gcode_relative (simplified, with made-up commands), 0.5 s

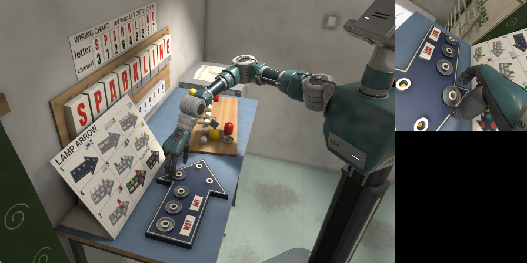R 510 -309 70, 1 1 -100, 85 53 2, 62, tips 15 8 124, 24 85 125, 6 85 126, -10 41 61, -22 40 55. Base. Camera 809 443 758, -37 -75 -55, -90 43 3

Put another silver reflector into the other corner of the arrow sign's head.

G91 G1 X-1.2 Y0.0 Z79.1 A0.0 B0.0 C0.0 S61.6
M100 (thumb) 0.0 1.4 0.0
M100 (ring) 0.1 -0.7 2.9
M100 (little) -0.4 -1.1 3.3
